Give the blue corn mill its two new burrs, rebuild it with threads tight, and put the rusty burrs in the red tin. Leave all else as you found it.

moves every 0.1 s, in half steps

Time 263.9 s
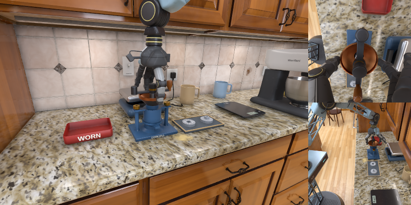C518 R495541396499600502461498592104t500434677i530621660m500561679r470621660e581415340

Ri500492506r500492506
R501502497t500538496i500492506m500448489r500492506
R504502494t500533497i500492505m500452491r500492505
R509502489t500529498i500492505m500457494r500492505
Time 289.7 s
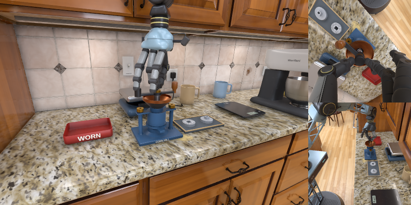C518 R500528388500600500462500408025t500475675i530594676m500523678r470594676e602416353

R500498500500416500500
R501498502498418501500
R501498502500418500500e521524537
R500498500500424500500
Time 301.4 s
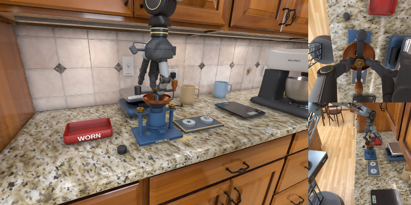C518 R500535388499600502462498592027t500474675i530614665m500524677r470613666e585409332

R499452498t500515495i500492505m500475490r500492505
R494442494500490500500t500514496i500492505m500477492r500492505
R487442485500478500500t500518494i500492505m500472489r500492505
R473446469500462500500t500521492i500492505m500468486r500492505
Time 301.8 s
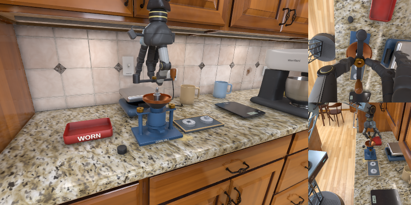C518 R498523386499600502452498588028t500473675i530604672m500524678r470603673e588407329

R458454455500450500500t500524491i500494503m500464483r500493504
R445470442500442500500t500526490i500497501m500461481r500496502
R441488437499436498500t500528488i500499500m500458478
R442510439500432500500t500527488i500497501m500459479r500499500
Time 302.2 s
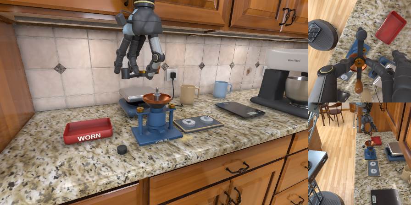C518 R486518374499600501419498558027t500474675i530599675m500524678r470597676e586407328

R446528444500430500500t500526489m500460480r500499500e476520523
R455542452500430500500t500525490i500496502m500461481r500498500
R461552460500432500500
R468560466500432500500
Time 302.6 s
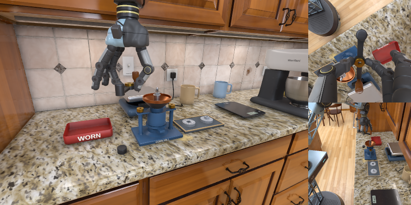C518 R477527364499600501401499511027t500474675i530595676m500524678r470595676e581412333

R473566471500432500500
R480574477498430501500
R483578480499430503500
R487582485501432502500
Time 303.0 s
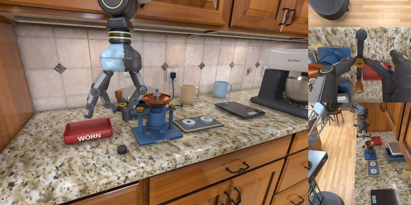C518 R472544360499600499408498460027t500474675i530595677m500524678r470595676e575420341

R490586489501434502500
R493586492500440500500
R496580495500450500500
R499564496501464502500
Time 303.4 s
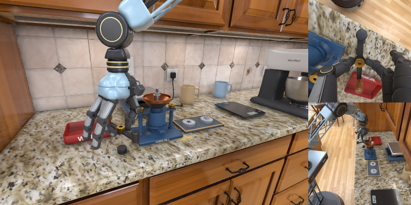C518 R471561358499600499432499427027t500474675i530595677m500524678r470595676e569429350

R501546497501474502500
R502522499
R500506500500496500500
hold
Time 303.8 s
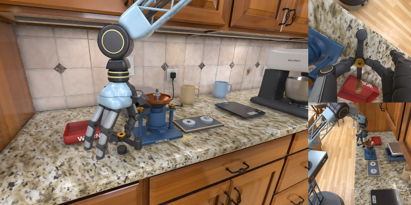C518 R471566358499600499439498421027t500474675i530595677m500524678r470595676e568433352

hold
R503508501
R503520501
R503526501
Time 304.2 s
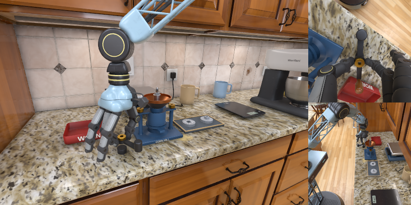C518 R471568358499600499438498421027t500474675i530595677m500524678r470595676e567434353

R501524502
R502520499
R502514499
R502510499
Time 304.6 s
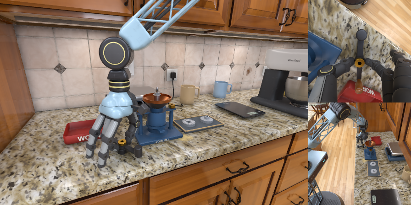C518 R471573358499600499438499421027t500474675i530595677m500524678r470595676e565436354

R501506502
hold
R500500500
hold
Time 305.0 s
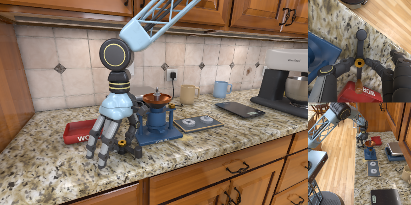C518 R471574358499600499438498421027t500474675i530595677m500524678r470595676e565436354

hold
Rt500512496m500479493
Rt500501500m500499500
Rt500499500m500501500
hold
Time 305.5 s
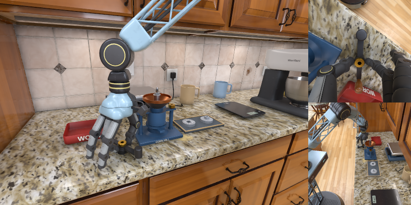C518 R471574358499600499438498421031t500472676i530595677m500526678r470595676e565436354

Rt500500499
Rt500499500i500502499m500501500r500502499
Rt500495500i500504498m500505500r500504498
Rt500492500i500516491m500508500r500516492
Ri500520488r500520488
Rt500496500i500519487m500503500
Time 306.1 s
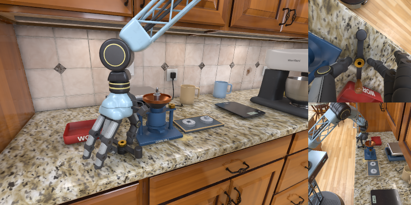C518 R471574358499600499438498421044t500465676i530608670m500533678r470608669e565436354

Ri500515489r500514490
Ri500510492
Rr500507494
Ri500503497r500503497
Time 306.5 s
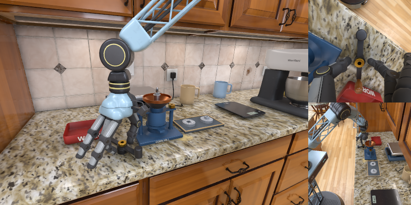C518 R471574358499600499438498421046t500464676i530623659m500534678r470622659e565436354

hold
hold
R502488499r500501499
R502474499i500501500
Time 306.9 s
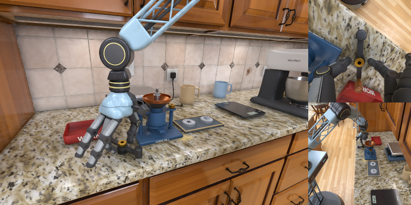C518 R471572358499600499438498421046t500464676i530624657m500534678r470624657e565436354

R500456500
R500446500
R500444500e524480496
R500452500e520484497
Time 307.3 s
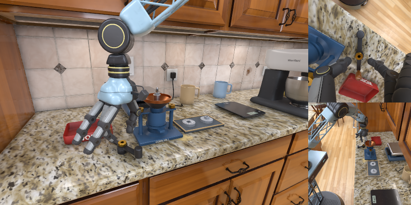C518 R471562358499600499438498421046t500464676i530625657m500534678r470624657e569431352

R500472500
R500490500
hold
hold
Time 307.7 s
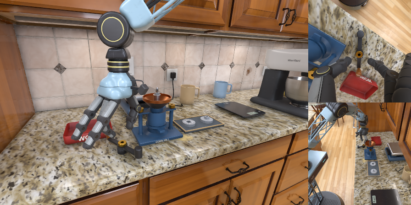C518 R471559358499600499438498421046t500464676i530625657m500534678r470624657e570430352

hold
R500492500500506500500t500498500m500502500
R502482499500512500500t500494500m500506500
R503470501500520500500t500491500m500509500
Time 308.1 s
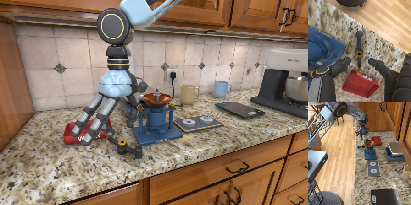C518 R471557358499600499434498425052t500461676i530625657m500537678r470624657e571429351

R505464503500526500500t500489500m500511500
R506462506500532500500t500488500m500511500
R509460509500538500500t500488500m500512500
R513456513498544501500t500487500m500512500
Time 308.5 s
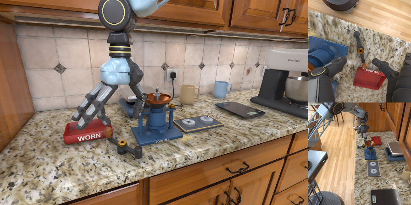C518 R472549360498600499417498444078t500449676i530625657m500550678r470624657e573424347

R515456514498548501500t500487500m500512500
R516460518500550500500t500487500m500512500
R518464517500550500500t500487500m500512500
R521468518500550500500t500488500m500511500
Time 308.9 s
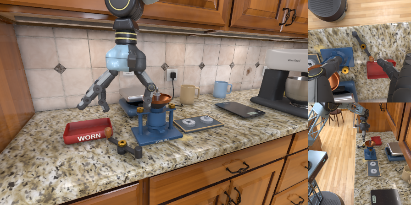C518 R476541363498600500402498478107t500434676i530625657m500565678r470624657e577418341

R522470522500550500500t500488500m500511500
R523474524500550500500
R523476526500548500500t500495500
R525478525500548500500
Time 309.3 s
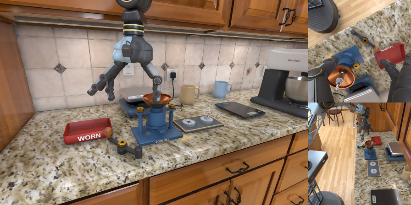C518 R481535369497600501401497515125t500425676i530625657m500573678r470624657e580414337

R526478527500550500500
R526482527500550500500
R526484527500548500500
R528486528500548500500
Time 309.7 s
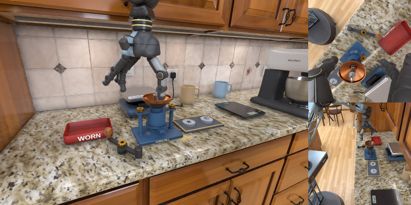C518 R486532374497600501413497549126t500424676i530625657m500574678r470624657e583411333

R529488530499550498500
R532490532499550498500
R532494534500548500500
R534496533500546500500
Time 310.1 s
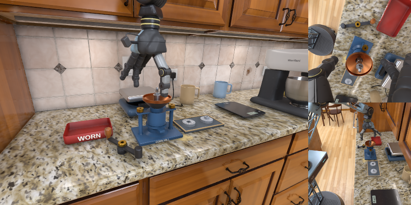C518 R493530381498600502436497577126t500424676i530625657m500574678r470624657e585409331

R532500534500542500500
R529506530500536500500
R525510525500528500500
R518512517500522500500
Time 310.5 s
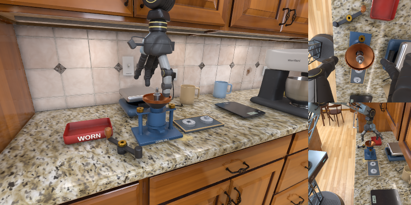C518 R498531387499600502458498591126t500424676i530625657m500574678r470624657e586408331

R510514511500516500500
R504510505500508500500
hold
R502500499
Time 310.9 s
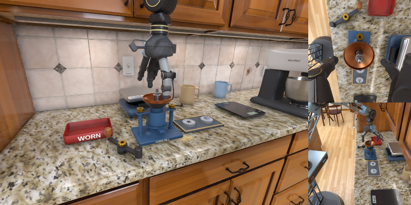C518 R499533388499600502463498593126t500424676i530625657m500574678r470624657e586409331

hold
R500502500
R500510500
R502522499
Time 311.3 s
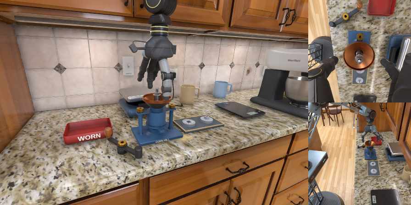C518 R499534388499600502463498593126t500424676i530625657m500574678r470624657e585409331

R502530499
R502532499
R502526499
R500516500
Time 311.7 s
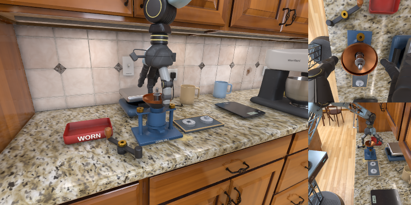C518 R500541388499600502463498593126t500424676i530625657m500574678r470624657e584411333

R500508500
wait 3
Rt500505500m500498500
Rt500508500m500494500
Rt500511500m500491500
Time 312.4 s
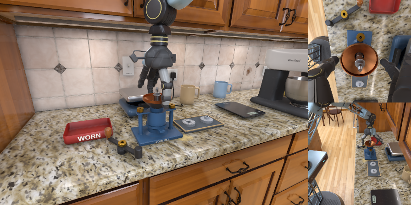C518 R500541388499600502463498593121t500428676i530625657m500572678r470624657e583411334

Rt500509500m500489500
Rt500507500m500489500
Rt500500501m500501500
Rt500498501i500499501m500495501r500498502
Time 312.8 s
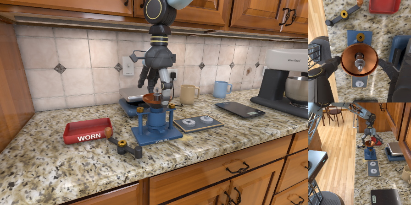C518 R500541388499600502463498593106t500434676i530625657m500563678r470624657e583411334

Rt500503501i500495504m500488500r500495504
Rt500511500i500492507m500478499r500493506
Ri500492506m500481499r500492506
R502496499t500514500i500492506m500480499r500492506
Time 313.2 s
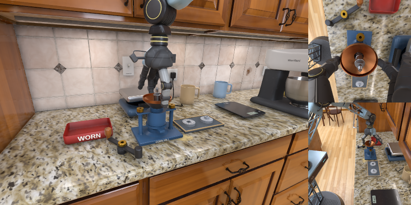C518 R499541388499600502463498593103t500434676i530618663m500560678r470618662e583411334

R502488499i500492506r500492506
R502476499i500492505r500492505
R500460500i500492505r500492505
R500442500i500492505r500492505
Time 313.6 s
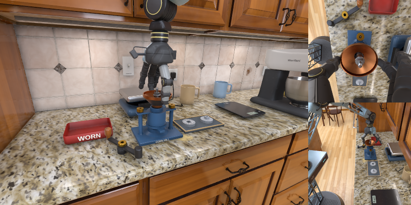C518 R500537388499600502463498593103t500434676i530608670m500560678r470608669e585410332

R500426500i500492505r500492504
R502420499i500492504r500492504
R502422499i500495502r500493504
R509436501
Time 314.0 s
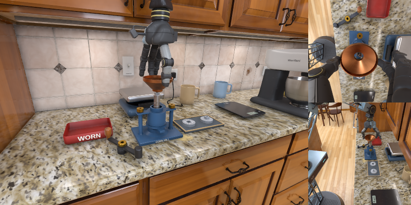C518 R500521388499600502463497593103t500434676i530599675m500560678r470599674e589406328

R518452504i500496502r500495503
R537470511
R556486517
R575500522
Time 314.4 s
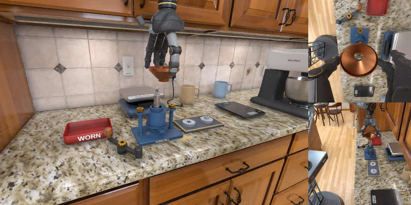C518 R507514390499600502463498593103t500434676i530595676m500560678r470595676e595403325

R589514525
R596526529
R597532531
R596536529
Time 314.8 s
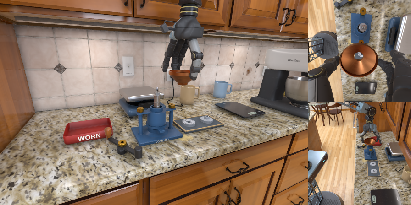C518 R526519396499600502463498593103t500434676i530595677m500560678r470595676e603400323

R594540528501500497500
R593542526
R593544526
R594546528
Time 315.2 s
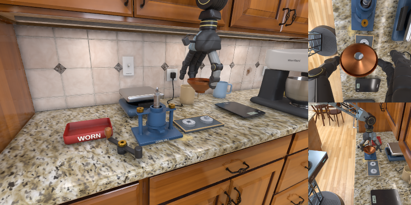C518 R546528402499600502463497593103t500434676i530595677m500560678r470595676e608399323

R592548529
R589550527
R589552525
R587554526
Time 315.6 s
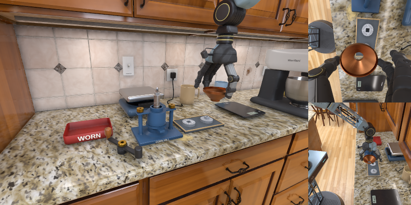C518 R565539407499600502462498593103t500434676i530595677m500560678r470595676e613399328

R587556526
R586558524
R584558525
R577558523
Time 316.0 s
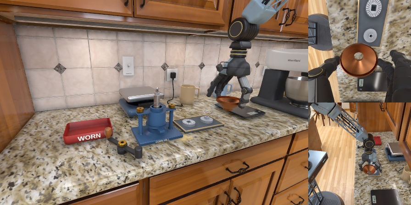C518 R583552413499600502462498593103t500434676i530595677m500560678r470595676e616402335

R568558520
R554552516
R539546510
R523536505
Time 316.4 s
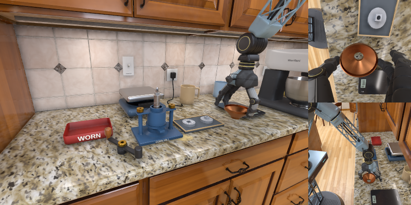C518 R593562416499600502462498593103t500434676i530595677m500560678r470595676e619406344

R509528503
R503518501
R500514500
R499508498
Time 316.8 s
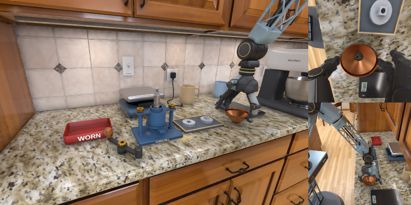C518 R595568417499600502462498593103t500434676i530595677m500560678r470595676e619408347

hold
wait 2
Rt500507500m500490500
Rt500499500m500500501
Rm500501500
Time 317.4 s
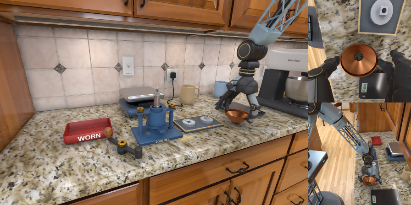C518 R595569417499600502463498593104t500433676i530595677m500561678r470595676e619408347

hold
Rt500499500m500500499
Rm500501500
Rt500496501m500503500
Rm500503500
Rt500496500i500507497m500503500r500507497
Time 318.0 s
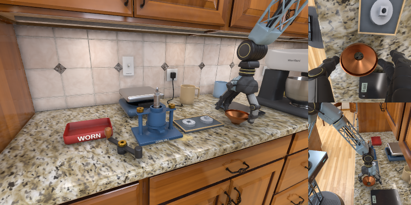C518 R595568417499600502463498593113t500429677i530595677m500565678r470595676e619408347

Rt500495500i500517491m500506500r500517491
Rt500495499i500521487m500507500r500523486
Ri500518487r500520487
Ri500512491r500513490
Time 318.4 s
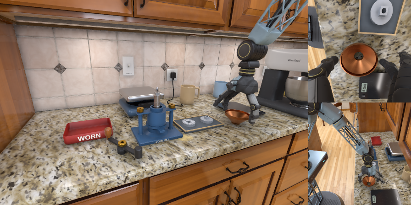C518 R595568417499600502463498593123t500424676i530616664m500571678r470618663e619408347

Rt500499500i500509492r500508493
Rt500501500i500506495
Rt500503500r500503497
R500492500
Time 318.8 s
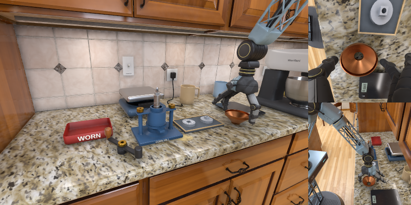C518 R595568417499600502463498593123t500425676i530624657m500571678r470624657e619408347

R500480500i500501499r500501499
R500466500
R500458500
R500468500
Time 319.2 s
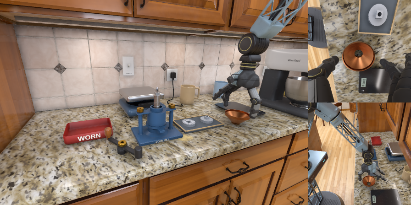C518 R595561417499600503463497593122t500426676i530624657m500571678r470624657e620406343

hold
hold
hold
hold
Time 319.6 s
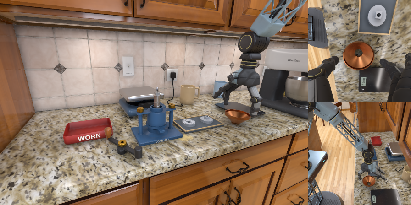C518 R595561417499600502463498593122t500426676i530624657m500572678r470624657e620405342

R495490497t500502500m500498500
R486484496t500505500m500495500
R474478492t500508500m500491500
R465476489t500510500m500489500
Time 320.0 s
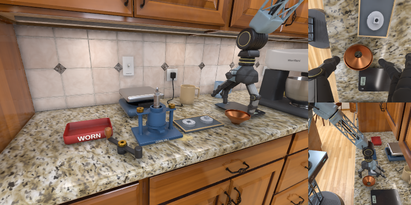C518 R592558416499600502463498593114t500430676i530624657m500567678r470624657e619404340

R453474486t500509500m500489500
R444472483t500507500m500489500
R437472481t500506500m500489500
R430470479501500502500t500506500m500488500
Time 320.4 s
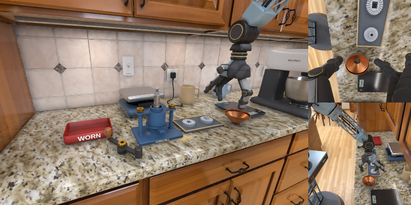C518 R579551412500600503463497593089t500439676i530624657m500552678r470624657e616402335

R427470478t500507500m500488500
R427472478t500508500m500488500
R428474480t500509500m500488500
R427474478t500509500m500488500
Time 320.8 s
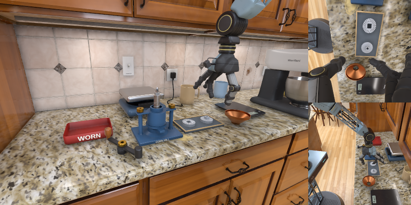C518 R564546407499600503463497593067t500448676i530624657m500538678r470624657e611401331

R427474478t500510500m500495500
R427474478t500511500m500495500
R425476478t500512500m500496500
R425474478503500501500t500512500
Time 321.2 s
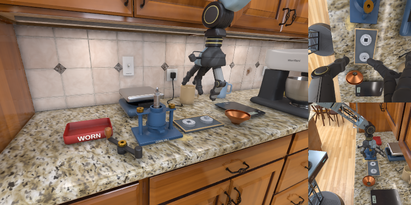C518 R549540403499600503463497593048t500460676i530624657m500531678r470624657e607401328

R427476478t500502499m500497499
R427474478t500505499i500497503m500491498r500497503
R427476478i500501500m500499500r500501500
R425476478t500505500m500502501
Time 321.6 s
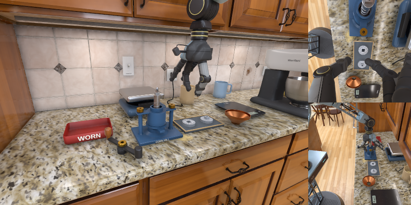C518 R533535398499600504463496593038t500465676i530625657m500526677r470624657e602401326

R427478478t500501500i500501499m500501500r500501499
R427478478t500505499i500497502m500493498r500496503e480508504
R427478478t500502500i500501498m500501500r500500499
R427476478501500502500i500504496r500501499
